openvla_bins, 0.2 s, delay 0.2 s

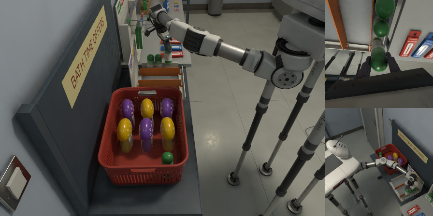R 33 -343 1348, 27 64 72, -37 -63 69, 42. Base. Camera 839, -2 -73 -68

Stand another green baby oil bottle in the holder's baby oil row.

124 142 141 128 128 128 88 128 128 128
